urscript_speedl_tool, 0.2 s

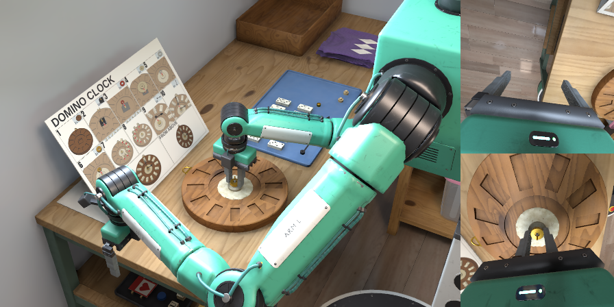R -8 1102 1212, -1 100 0, 85 1 -53, 27. L -247 1034 894, 0 100 0, 49 0 87, 110. Base. Camera 1155, -1 64 77, 100 2 0

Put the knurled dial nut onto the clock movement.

speedl(in_tool([0.000, 0.000, 0.000, 0.00, 0.00, 0.00]), a=5) # right
rq_move(158) # right
speedl(in_tool([0.000, 0.000, 0.000, 0.00, 0.00, 0.00]), a=5) # left
rq_move(0) # left
set_base([0.000, 0.000, 0.00])
